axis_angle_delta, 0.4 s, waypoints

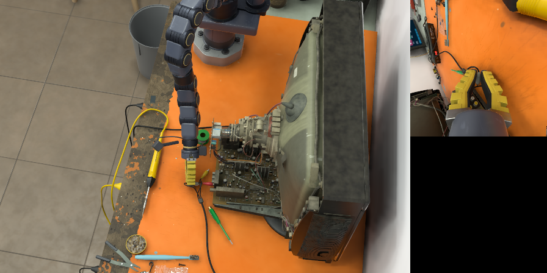R 511 4 32, 75 15 -65, -61 -24 -76, 3. Camera 1390 167 1752, -51 -7 -86, -18 98 2

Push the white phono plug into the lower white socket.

position: -0.5 0.6 0.1; rotation: 0.78 0.12 -0.61 3.5; gripper: 0.0
